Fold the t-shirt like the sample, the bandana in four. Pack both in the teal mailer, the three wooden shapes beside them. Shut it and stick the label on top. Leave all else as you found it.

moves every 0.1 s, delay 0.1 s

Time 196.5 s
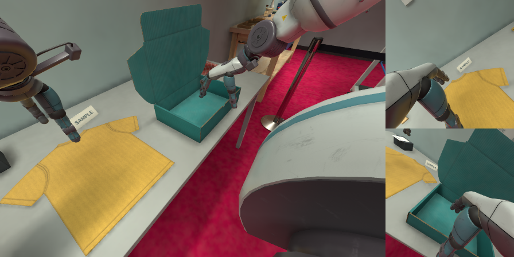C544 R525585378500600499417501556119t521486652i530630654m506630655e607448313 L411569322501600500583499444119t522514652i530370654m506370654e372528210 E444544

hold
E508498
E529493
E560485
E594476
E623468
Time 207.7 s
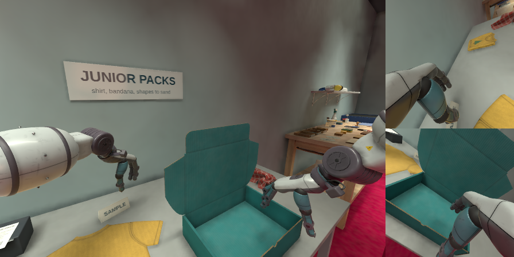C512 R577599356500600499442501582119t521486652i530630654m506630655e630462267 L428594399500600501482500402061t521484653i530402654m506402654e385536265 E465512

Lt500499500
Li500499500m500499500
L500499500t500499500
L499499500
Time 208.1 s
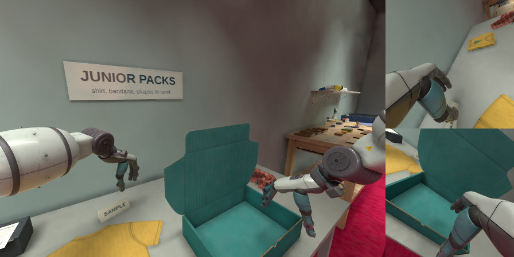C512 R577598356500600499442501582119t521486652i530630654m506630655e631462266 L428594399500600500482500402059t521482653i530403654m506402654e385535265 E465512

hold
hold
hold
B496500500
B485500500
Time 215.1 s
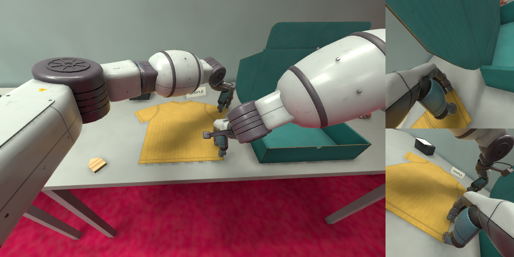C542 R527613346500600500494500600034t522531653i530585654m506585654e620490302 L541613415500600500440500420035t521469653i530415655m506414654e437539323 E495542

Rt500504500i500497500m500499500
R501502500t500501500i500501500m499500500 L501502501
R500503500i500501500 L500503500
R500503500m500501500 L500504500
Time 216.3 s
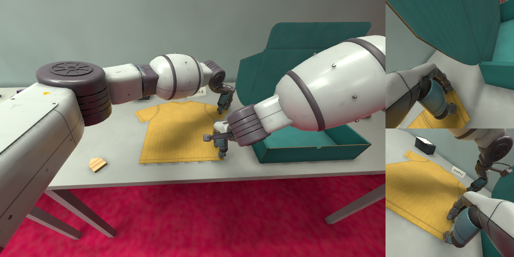C542 R527616346500600500494500600034t521531653i530585654m506585654e620492303 L541616416500600500440500420035t521470653i530415655m506414654e437541323 E495542

R500503500 L500504500
R500503500 L500504500
R500503500 L500503500
R500503500 L500503500
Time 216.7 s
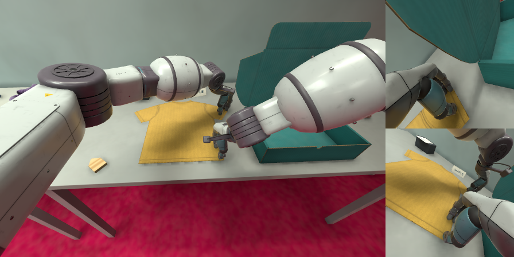C542 R527617346500600500494500600034t521531653i530585654m506585654e620493303 L541618416500600500440500420035t521470653i530415655m506414654e437542323 E495542

R500503501 L499504500
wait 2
Ri501500500 Lt500500501
hold
Lm500501501
hold
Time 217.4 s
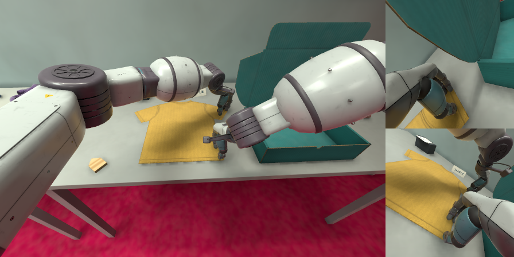C542 R527617347500600500494500600034t521531653i530585654m506585654e620493304 L541618416500600500440500420034t521469654i530415655m506414655e437543324 E495542

Rt500502500i500499500m500498500 Lt500499500i500502500m500502500
R500503500t501504500i499498500m500499500 Lt500496499
Rt501512498i499493499m500497499 Lt501491498i500505499m500503499
Rt502518495i499489497m500495498 Lt501488498i500506499m500503499
Rt502519495i500487497m500493498 L500504501t501487497i500507498m500504499
R501503501 Lt501487497i500508498m500504499
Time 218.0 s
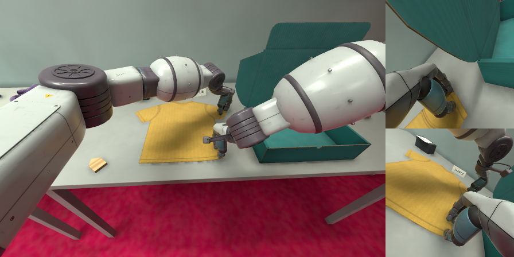C542 R527617346500600500494500600014t522544650i529577653m506581653e620494304 L541618416500600500440500420021t522460652i530420654m506418654e437543324 E495542

Rt500504499i500496499 Lm500504499
R500502500t499499501i500499500m500498500 L500503500t500497500i500502500m500502500
Rt499495502i500501501m500500501 L500503500t499503501i500499501
R500503500t499493503i500503502 Lt499506502i500497502
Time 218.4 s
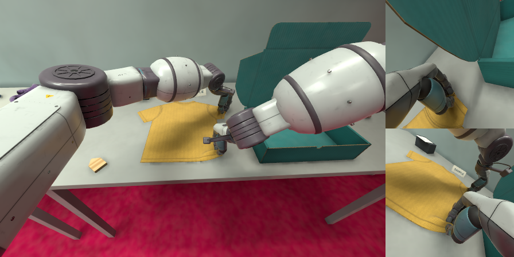C542 R527618346500600500494500600004t523550649i529572652m506577652e620494304 L541618416500600500440500420007t523451650i530426652m506422653e438543324 E495542

Rt499493503m500501502 L500504500t499506502m500499501
Rt499494502i500504502 Lt500505502i500497501
hold
Rt500495501i500504501 Lt500505501i500497501
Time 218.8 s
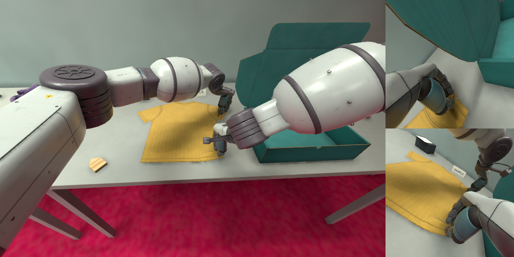C542 R527618347500600500494500600011t522544652i529573653m506577654e620494304 L541618416500600500440500420012t522455652i530425653m506422653e438543324 E495542

Lt500506501i500499501m500500501
R501503500t500495501i500504501 Lt500503501i500498501m500499501
Rt500496502i501504502 Lt500498500i501500500
Rt500497501 Lt501493499i500502499m500501500
R500504501t500502500i500501500m500499500
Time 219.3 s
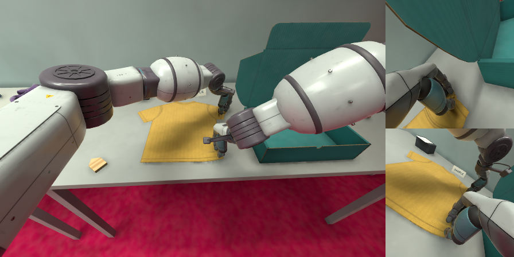C542 R527617346500600500494500600015t521541653i530575654m506578654e620494304 L541618416500600500440500420012t522455652i530425654m506422654e438543324 E495542

Rt500505499i500498499m500497499 L500504501t500497500
R500504501t501507498i500497499 Lt500496499i500502500m500501500
Rt501511497i500494499m500496499 L499504500t501492498i500505499m500503499
Rt502515495i500491497m500495498 L499505500t501488496i500508498m500504499
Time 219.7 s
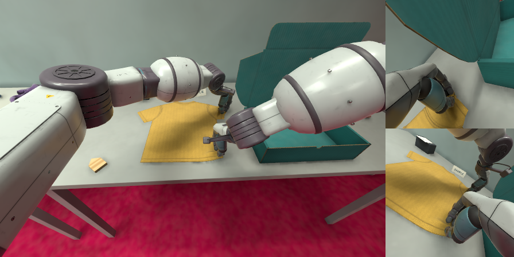C542 R527618347500600500494500600006t522547651i530572653m506575653e620494304 L541618416500600500440500420004t522450651i530427653m506424653e438543324 E495542

Rt502518494i500488496m500493498 Lt502486495i500510497m500505499
Rt502516494i500488496m500494498 Lt502484493i500511496m500505498
Rt502516494i499488496 Lt502483493i500512496m500505499
Rt502517493i499487495m500496498 Lt502482493i499513496m500504499
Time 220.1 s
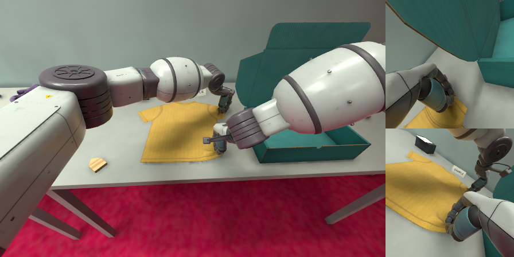C542 R527618347500600500494500600000t523552650i530570653m506569652e620494304 L541618416500600500440500420000t523447650i530429653m506430651e437543324 E495542

Ri499486495m500496499
Rt502517493 Lt502481492i499514495m500502499
R501504500m501496499 L500504501i500515495m500503499
Rt502518493i500485495m501496499
hold
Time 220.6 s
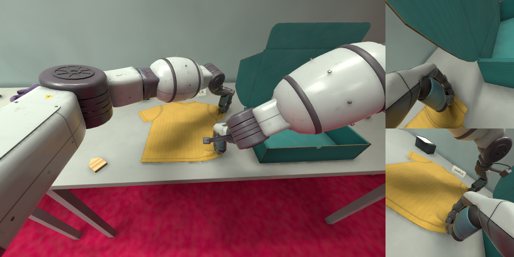C542 R527618347500600500494500600000t522552650i530570653m506568652e620494304 L541618416500600500440500420000t522447650i530429653m506432651e437543324 E495542

Rt502519492m500496498 L500505500t502480492
R500504500i499484494m500495498
Rt502520492 Li499515494
Li499516494m500502499
Rm500495498
R500504500 Lt503480491
hold
R500503500t502521491 L500503501499499500500
R500499500e503503499 L499495501498497498500
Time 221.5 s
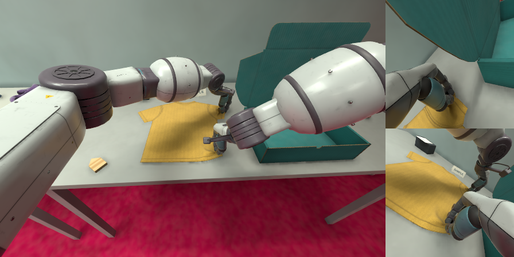C542 R527617347500600500494500600000t523553651i531570654m506566652e620494304 L541618416500600500440501420000t522447651i530429654m506433651e437543324 E495542

R499496500500500499500i498483493e504504499 L497487501497494496500
R498492500500500498500e504504499 L495480501496492495500
R496489499e502502499 L493476499496491494500
R495488499500500498500e501502500 L490476499496491493500
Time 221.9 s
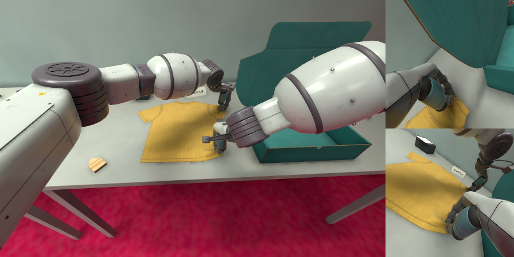C542 R527616346501600500494500600000t522553651i529570654m506566652e621495303 L540614415505600497446500416000t522446651i530429654m506433651e435541323 E495542

R494489499e499503501 L487477500496491493500
R493490500500500498500e499502502 L485479500496491493500
R493490500e497502502 L483479500497490493500
R491490499500500498500e496502504 L481480499497491493500
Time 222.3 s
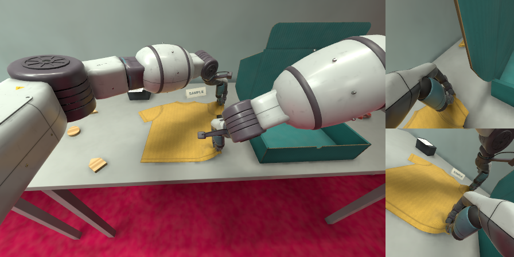C542 R525611346504600500494500600000t522553651i529570654m506566652e621496303 L535604415516599493458500409000t522446651i530429654m506433651e427537322 E495542

R490491499500500498500e495503505 L478481499497491493500
R489491499500500498500e494503506 L476483499497491493500
R489493499e494504506 L475486498497491493500
R488493500500500498500e493503507 L474486498498491493500
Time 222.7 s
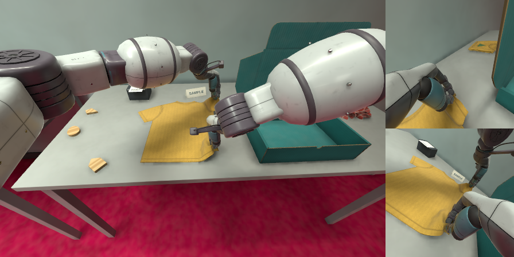C542 R521607346506600500494500600000t522553651i529570654m506566652e620497305 L527596415526596492470500404000t521446651i530429654m506433651e417534320 E495542

R488494500e491505508 L473489498498490493500
R487495499500500498500e490506509 L472491498498490492500
R487496499e489507509 L471492498499491492500
R486497499500500498500e489507510 L470496498499491492500
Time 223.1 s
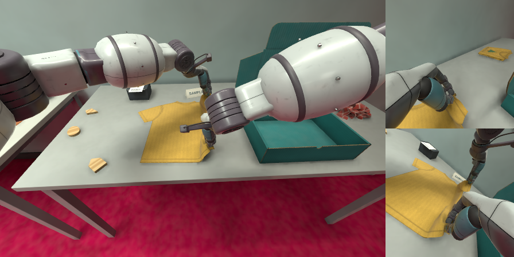C542 R515604346509600501494500600000t522553651i529570654m506566652e615500309 L515590414539592495486500401000t521446651i530429654m506433651e401533314 E495542

R486497499e487509510 L470497498499491492500
R486499499500500498500e489507510 L470500497499491492500
R486501499e488509510 L470502497500491493500
R486501499501500498500e488511511 L471504498500491493500
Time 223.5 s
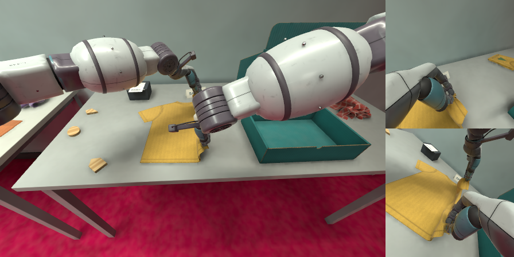C542 R510603345511599500494500600000t522553651i529570654m506566652e610503313 L503589413549587500499500400000t521446651i530429654m506433651e389536308 E495542

R487501499e488511510 L472505498500491492500
R488503499500500498500e488512510 L473510497500491492500
R489504500e489512509 L476510497500492493500
L487505499500495496500
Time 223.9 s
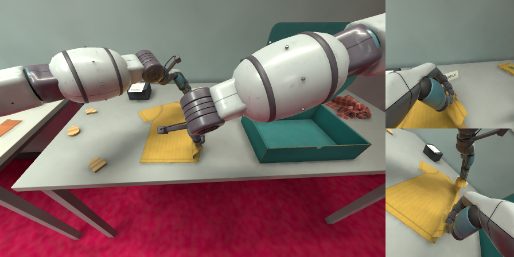C542 R505604345514599501494500600000t522553651i529570654m506566652e606508318 L492592413558581507512500401000t521446651i530429654m506433651e379540302 E495542

R498501500 L496502500
hold
hold
hold
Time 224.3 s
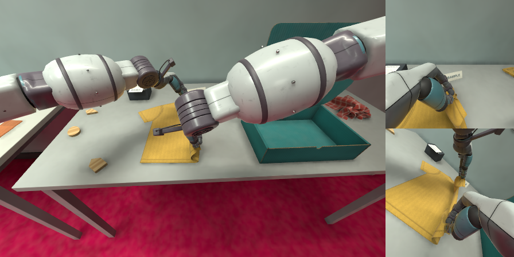C542 R503605345514599501494500600000t522553651i529570654m506566652e605509318 L490593413559580509515500401000t521446651i530430654m506432651e378541301 E495542

hold
hold
L500501501
hold
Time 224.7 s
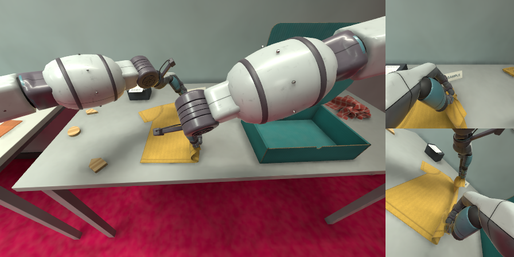C542 R503605345514599501494500600000t522553651i529570654m506566652e605508318 L490593413559580509515500401000t521446651i530430654m506432651e378541301 E495542

hold
Lm501503499
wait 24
Lt504480492
hold
hold
hold
Li499516494m500505499
hold
Lt504480491
Lt504479491m500505498
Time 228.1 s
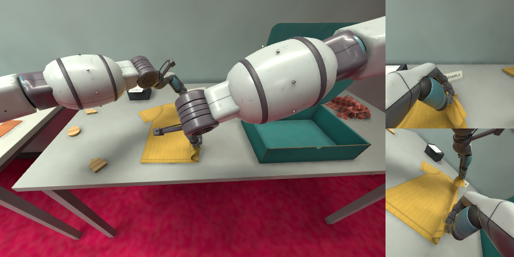C542 R503605345514599501494500600000t522553651i529570654m506566652e605508318 L490593413559580509515500401000t520446651i531431654m506432652e378541301 E495542

hold
hold
Li499516493
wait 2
L501500500
R502500500 L502500500 B500502500
R503500501 L503500500 B500503500
R504500501 L503500500 B500504500
R504499501 L504500500 B500505500
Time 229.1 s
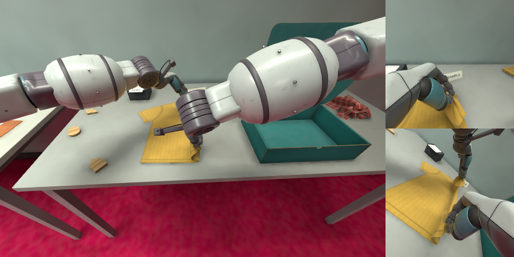C542 R504605345514599501494500600000t522553651i529570654m506566652e606508317 L491593413559580509515500401000t520446651i531431654m506432653e379542302 E495542

R506500500 L506500500 B500506500
R507500500 L508500501 B500507500
R508500500 L509500501 B500508500
R509500501 L509500501 B500509500
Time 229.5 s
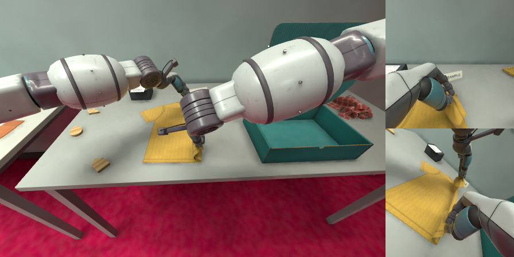C542 R507605345514599501494500600000t522553651i529570654m506566652e608508316 L493593413559580509515500401000t520446651i531431654m506432653e380542303 E495542

R510501501 L509500501 B500510500
R511500501 L510500501 B500511500
R512500501 L512500501e507498505 B500512500
R513500501 L513500501e510498507 B500513500
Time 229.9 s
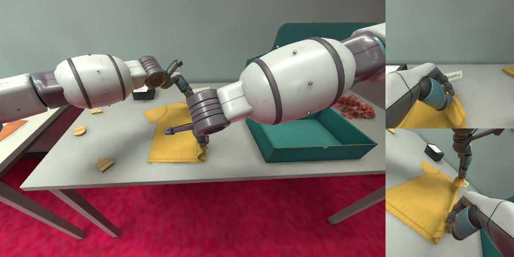C542 R511605346514599501494500600000t522553651i529570654m506566652e613508313 L497593413559580509515500401000t520446651i531431654m506431653e383542305 E495542

R514500501 L514499501e508499505 B500514500
R514499502 L514499501e510500506 B500514500
R515500501 L514500501e510501506 B500515500
R515500502 L516500502i498515494e512500507 B500515500
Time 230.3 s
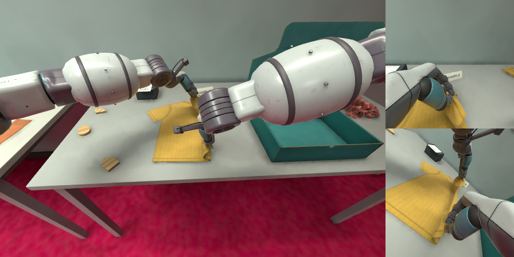C542 R516605346514599501494500600000t522553651i529570654m506566652e618509311 L502593414559580509515500401000t519445651i531431654m506431653e387542307 E495542

R516500501 L516500502 B500516500
R516500502 L517500501 B500517500
R517500501 L517500501m501506498 B500517500
R517500502 L516500501 B500517500
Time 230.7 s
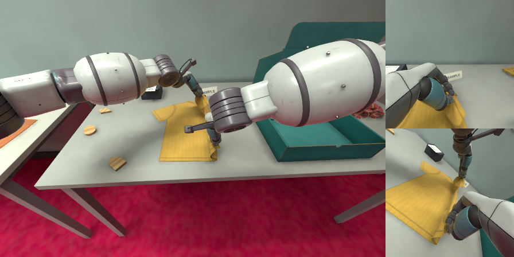C542 R524605347514599501494500600000t522553651i529570654m506566652e625509305 L510593414559580509515500401000t519446651i530431654m506431653e392542310 E495542

R518500502e518505487 L517500502 B500518500
R518500502e517506487 L518500502e514499507 B500518500
R518500501 L518500502e513498506 B500518500
R518499502 L518499501e515499507 B500518500
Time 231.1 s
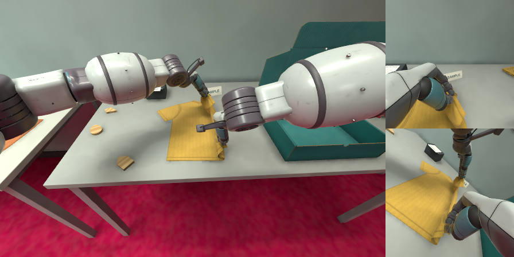C542 R531604347514599501494500600000t522553651i529570654m506566652e632511300 L517593415559580509515500401000t519446651i530431654m506431653e398542313 E495542

R518500501 L518500501e514501506 B500518499
R517500502 L519500501e513501505 B500518500
R518501501 L518501502e513501505 B500518500
R518500502 L517500502e513500505 B500518500
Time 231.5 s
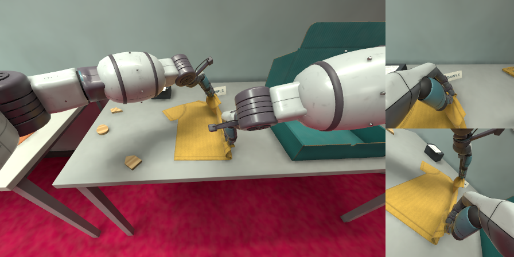C542 R538604348514599501494500600000t522553651i529570654m506566652e638512294 L525593416559580509515500401000t519446651i530431654m506431653e403543315 E495542

R517500501 L517500502e514500505 B500517500
R517500501 L517499501e514500505 B500517500
R517500502 L517500501e514501505 B500517500
R516500502 L516500502e513501504 B500516500
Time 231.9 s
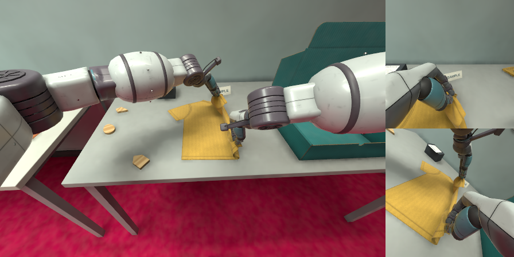C542 R545605349514599501494500600000t522553651i529570654m506566652e644514288 L532593416559580509515500401000t519446651i530431654m506431653e409543318 E495542

R515499502 L516500502e512501503 B500516500
R515500501 L515500501e513500504 B500515500
R515501501 L514501501e511501503 B500515500
R514500501 L514500501e513500504 B500514500
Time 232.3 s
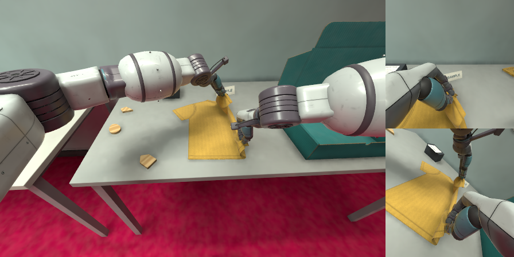C542 R552605349514599501494500600000t522553651i529570654m506566652e649516282 L538593417559580509515500401000t519446651i530431654m506431653e415543319 E495542

R513500501 L513500501 B500513500
R512499501 L512499501 B500512500
R511500501 L511500501 B500511500
R510500501 L510500501 B500510500
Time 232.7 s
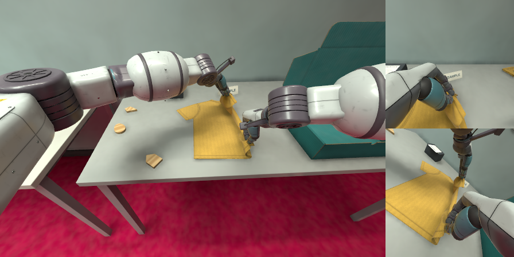C542 R557605349514599501494500600000t522553651i529570654m506566652e653517279 L543593417559580509515500401000t519446651i530431654m506431653e419543320 E495542

R509500501 L510500501 B500509500
R509500501 L509500501 B500509500
R508500501 L507500501 B500508500
R506500501 L505500501 B500506500
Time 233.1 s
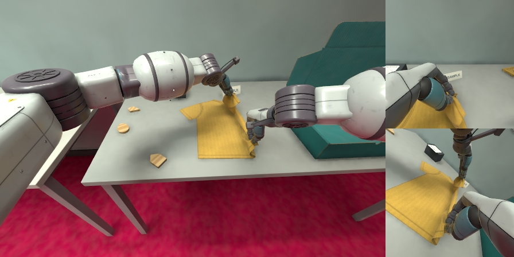C542 R561605350514599501494500600000t522553651i529570654m506566652e655518274 L547593418559580509515500401000t519446651i530431654m506431653e423544321 E495542

R505500500 L505500500 B500505500
R505501500 L505500500 B500504500
L504500500 B500503500
R502500501 L502500500 B500502500
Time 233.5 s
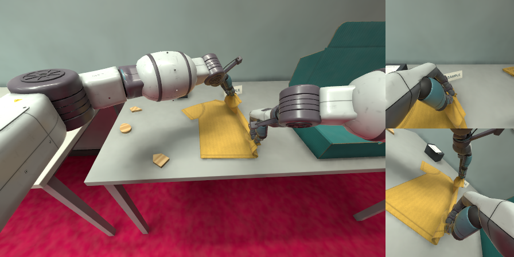C542 R563605350514599501494500600000t522553651i529570654m506566652e656518273 L549593418559580509515500401000t519446651i530431654m506431653e425544321 E495542

hold
hold
hold
hold
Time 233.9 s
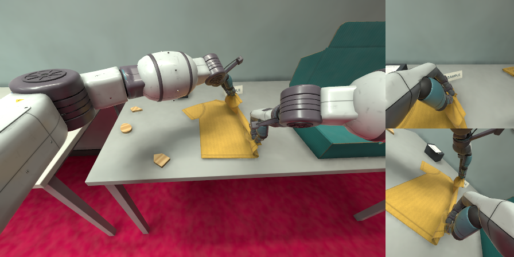C542 R563605350514599501494500600000t522553651i529570654m506566652e657519273 L549593418559580509515500401000t519446651i530431654m506431653e425544321 E495542

hold
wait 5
R499501500500500496500 L499502500500498498500
R498501499500500492500 L497503499501497496500
R496502499501500488500 L495507498502495494500
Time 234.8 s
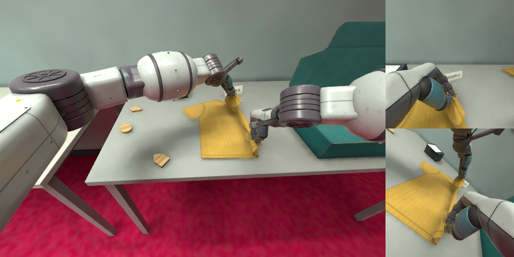C542 R563605350517599501494500600000t522553651i529570654m506566652e654517276 L549593418560579510517500401000t519446651i530431654m506431653e424546321 E495542

R495503499501500485500 L494508498502494493500
R495504499501500484500 L494510498502493492500
R495504499501500483500 L495509499502493492500
R495504499501500483500 L496512498502493492500
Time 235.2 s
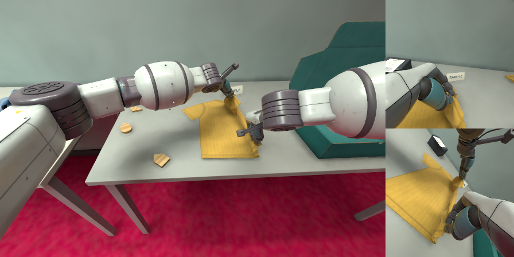C542 R563606350536593502494500600000t522553651i529570654m506566652e644511288 L547596417567572518525500403000t519446651i530431654m506431653e420554319 E495542

R495504499501500483500 L497512499502493491500e494524494
R495505498500500483500e465494533 L496512499503492492500
R495505498501500483500e463494532 L497512498503492492500
R496505499501500483500e461496531 L498514498503492493500
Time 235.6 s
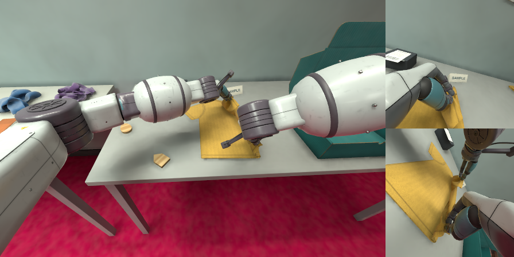C542 R562607349557582503494500600000t522553651i529570654m506567652e630508301 L546601417572564527535500406000t519446651i530431654m506431653e418564317 E495542

R496505500501500483500 L499514499504492493500i499515494
R496506499501500483500 L500515499504492493500
R496506499501500484500 L499517498503493493500
R497505499500500487500 L499513499503494494500
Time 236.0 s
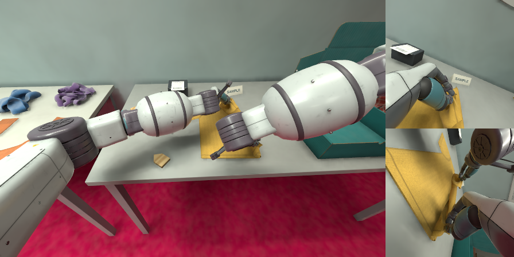C542 R561609349575566505494500600000t522553651i529570654m506567652e615507312 L545606417574555538545500411000t519446651i531431654m506431653e419577313 E495542

R498503500500500491500 L500509500502495496500
R499501499500500495500 L501505499501497498500
hold
hold
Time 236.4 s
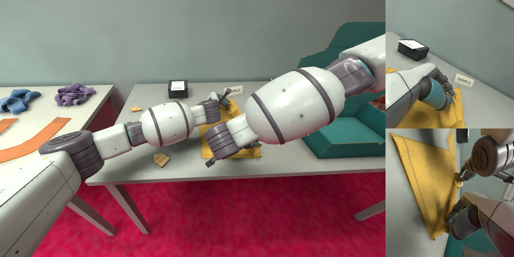C542 R561610349582558505494500600000t522553651i529570654m506567652e609507316 L545609417575550543550500414000t519446651i531432654m506431653e420582312 E495542

hold
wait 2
R500501500
R501501500 L501500500
hold
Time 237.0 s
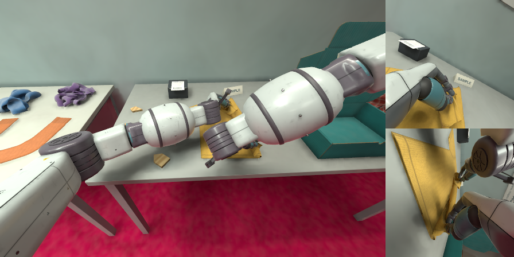C542 R561610349582558505494500600000t522553651i529570654m506567652e609508316 L545609417575550543550500414000t519446651i531432654m506431653e420582312 E495542

hold
hold
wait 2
R501499500 L503496500501502499500e499495502
R503499500 L506491501501503498500
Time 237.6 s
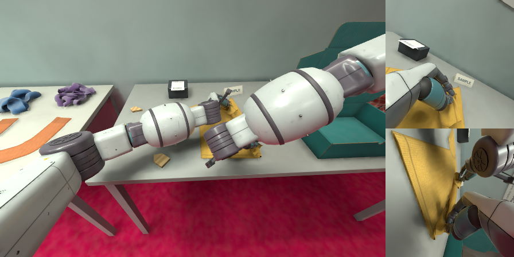C542 R561610349582558505494500600000t522553651i529570654m506567652e609508316 L546609417575550543549500413000t519446651i531432654m506431653e420582312 E495542

R505498500 L509486502501504498500
R506498500 L512485501501506498500
R507497500 L514483501501507497500
R507498500 L515483502501507496500
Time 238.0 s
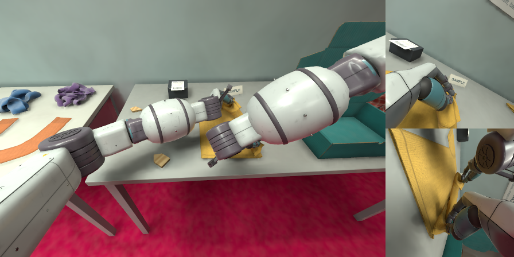C542 R563609349582558505494500600000t522553651i529570654m506567652e611507315 L550604417579547539544500410000t519446651i531431654m506431653e421580313 E495542

R508498500 L517486502502508496500e505491505
R508498500 L519489502502509496500
R509499500 L520493503501509497500
R510500500 L521494503501510497500
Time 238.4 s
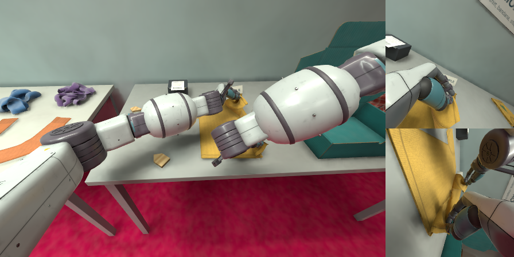C542 R567608349582558505494500600000t522553651i529570654m506567652e615506312 L559597418586542528531500405000t519446651i531431654m506431653e424575315 E495542

R511500500 L521496503501510497500
R510500500 L521498502501510496500e513488506
R510500500 L521498503501510496500e515485507
R510501500 L521498503501510497500e516485507
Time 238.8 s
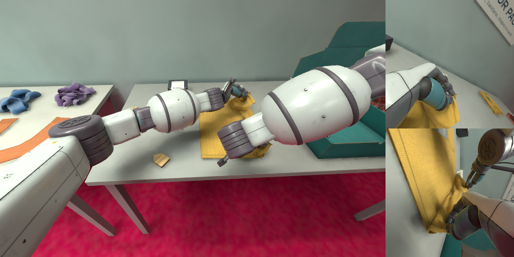C542 R571608349582558505494500600000t522553651i529570654m506567652e618506309 L568596419592537516517500401000t519446651i531431654m506431653e430570318 E495542

R508501500 L517500502500508498500
R505501500 L512499502500505498500t506478491
R502500500
hold
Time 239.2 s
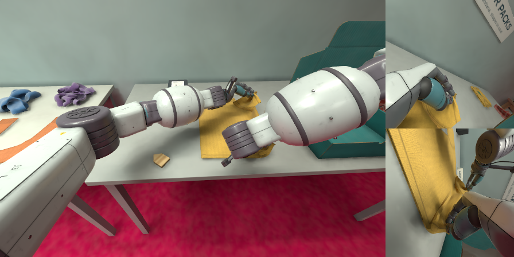C542 R573608349582558505494500600000t522553651i529570654m506567652e620505308 L574595419594534508509500400000t519446651i531431654m506431653e434567319 E495542

L499500500500500500500i498516493m500507497
hold
hold
hold
hold
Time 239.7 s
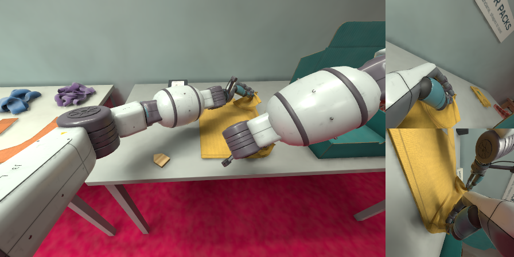C542 R573608349582558505494500600000t522553651i529570654m506567652e620505308 L574595419594534508509500400000t518446651i529431654m506431653e434567320 E495542

hold
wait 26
R497501500 L497502498500498498500
R494503500 L492505497501494495500
R490504499 L485509496501491493500
